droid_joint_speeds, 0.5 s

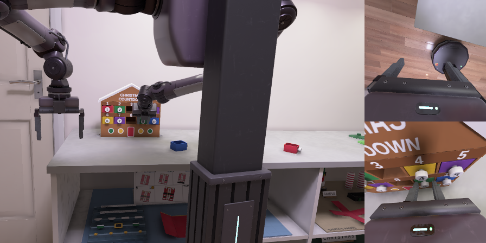R joints 45 -2 -70 49 3 -58 -105, 673 28 86, 69 -12 -71, -18 -98 0, 35. L joints -52 73 29 124 -75 -22 110, 271 389 132, 0 0 -100, 0 -100 0, 110. Torso joints 827. Base. Camera -667 352 372, 91 -36 -20, -36 -93 6

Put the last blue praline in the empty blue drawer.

[-0.14, 0.22, -0.06, 0.47, 0.15, -0.21, -0.07, 0.68, 0.00, 0.00, 0.00, 0.00, 0.00, 0.00, 0.00, 0.00, 0.001, 0.000, 0.000, 0.000]
